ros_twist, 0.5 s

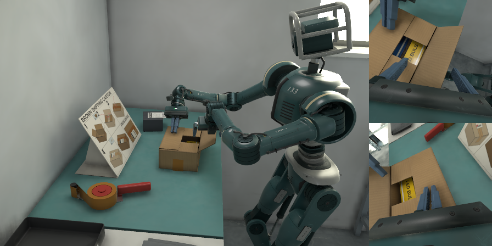R 543 -230 120, 16 72 -68, 94 -32 -11, 6. L 398 -124 153, 2 -58 -82, -100 -2 -1, 110. Base. Camera 641 1220 816, -9 -91 -41, -100 9 3

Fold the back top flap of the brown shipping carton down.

right_twist: {linear: {x: 0.000, y: 0.000, z: 0.000}, angular: {x: 0.00, y: 0.00, z: 0.00}}
right_gripper: {position: 0.009}
left_twist: {linear: {x: 0.066, y: -0.012, z: 0.001}, angular: {x: -0.03, y: 0.00, z: 0.00}}
left_gripper: {position: 0.110}
cmd_vel: {linear: {x: 0.000, y: 0.000}, angular: {z: 0.000}}
